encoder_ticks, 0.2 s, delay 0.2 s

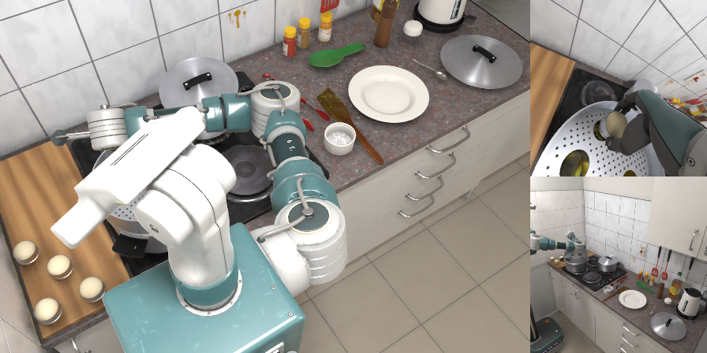R joints 75 26 -82 100 39 -96 91, 585 -23 201, 0 0 -100, 93 -37 0, 48, tips 15 14 124, 23 76 126, 6 76 126, -10 43 56, -22 42 50. Torso joints 884. Base. Camera -178 56 1084, 49 -30 -82, -52 -85 -1
2900,2343,1120,3188,2497,959,3084,48,15,14,124,23,76,126,6,76,126,-10,43,56,-22,42,50,884,0,0,2048

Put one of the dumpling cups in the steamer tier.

2874,2342,1107,3172,2472,978,3090,33,16,25,122,23,71,125,6,70,124,-10,44,55,-22,42,50,884,0,0,2048
